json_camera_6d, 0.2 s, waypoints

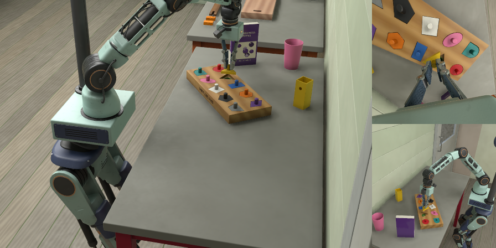R 177 -246 2206, 3 82 57, -91 -22 35, 14. Base. Camera 1949, 1 -86 -52
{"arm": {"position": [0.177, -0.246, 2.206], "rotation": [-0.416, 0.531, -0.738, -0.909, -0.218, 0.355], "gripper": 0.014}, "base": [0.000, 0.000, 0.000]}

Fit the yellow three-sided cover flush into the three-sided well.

{"arm": {"position": [0.177, -0.237, 2.247], "rotation": [-0.396, 0.544, -0.740, -0.918, -0.208, 0.338], "gripper": 0.012}, "base": [0.001, 0.000, 0.001]}
